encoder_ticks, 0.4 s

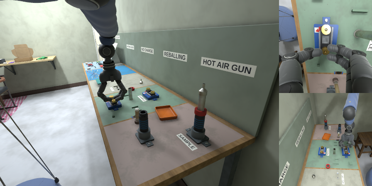R joints 83 38 -99 110 -79 -10 170, 674 -159 46, 0 1 -100, 99 -14 0, 12, tips 0 -20 159, 15 14 161, -15 15 161. Torso joints 750. Base. Camera 465 -853 383, 43 81 -39, 87 -49 -6
2987,2481,924,3300,1147,1933,3979,12,0,-20,159,15,14,161,-15,15,161,750,0,0,2048

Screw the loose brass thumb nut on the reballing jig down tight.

2986,2482,922,3299,1150,1932,3994,0,0,-6,151,15,1,154,-15,1,154,752,0,0,2048
